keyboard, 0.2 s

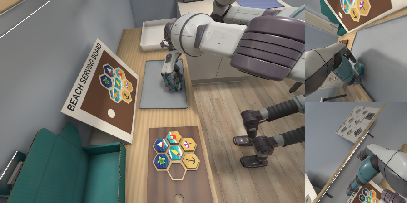R 103 82 706, -75 -3 -66, -65 -11 75, 119, tips 21 -14 152, 30 130 154, 6 130 155. L 67 540 530, 37 89 -26, 57 0 82, 38, tips 22 -17 153, 21 -98 155, 8 -54 93. Camera 571, -9 78 62, 99 11 0

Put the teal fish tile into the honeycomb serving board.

L> f3 x12 thumb 0 -7 0 index 1 4 0
